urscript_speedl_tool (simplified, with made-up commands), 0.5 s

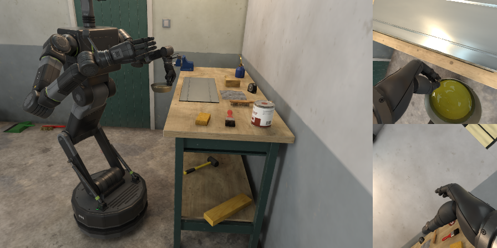R -170 138 1031, 61 -9 79, 73 -33 -60, 96, tips 15 -12 123, 21 106 124, 4 106 125, -13 107 122, -28 104 102. L -110 489 1694, -29 82 -50, -53 -57 -63, 0, tips 17 -43 124, 26 -55 127, 6 -55 127, -10 -41 61, -21 -40 55. Camera 1210, 1 42 91, 100 -3 0

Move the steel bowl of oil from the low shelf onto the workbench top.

right: speedl(in_tool([-0.001, 0.001, 0.001, 0.00, 0.00, 0.00]), a=5)
right: rq_move(0)
right: set_thumb([0.000, 0.000, 0.000])
right: set_index([0.000, 0.000, 0.000])
right: set_middle([0.000, 0.000, 0.000])
right: set_ring([0.000, 0.000, 0.000])
right: set_little([0.000, 0.000, 0.000])
left: speedl(in_tool([0.197, 0.045, 0.006, -0.02, -0.12, 0.15]), a=5)
left: rq_move(255)
left: set_thumb([0.000, 0.000, 0.000])
left: set_index([0.000, 0.000, 0.000])
left: set_middle([0.000, 0.000, 0.000])
left: set_ring([0.000, 0.000, 0.000])
left: set_little([0.000, 0.000, 0.000])
